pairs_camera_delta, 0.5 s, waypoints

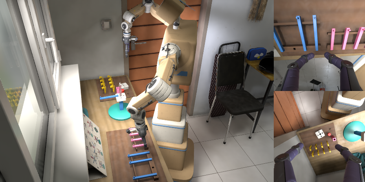R -77 -317 1925, 0 83 56, -9 56 -82, 90, tips 0 -53 146, 0 53 147. L 45 313 1407, 16 79 59, -21 -55 81, 27, tips 0 22 146, 0 -22 146. Base. Camera 1177, -1 -82 -57

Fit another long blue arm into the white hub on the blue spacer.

R: position x=+0 y=+0 z=+0 grip=+1 thumb thumb_x=+0 thumb_y=+0 thumb_z=+0 index index_x=+0 index_y=+0 index_z=+0 | L: position x=+37 y=+59 z=-31 rotation rx=-0.3 ry=+0.3 rz=+0.5 grip=-1 index index_x=+0 index_y=+0 index_z=+0 | base forward=+0 left=+0 turn_left=+0.0
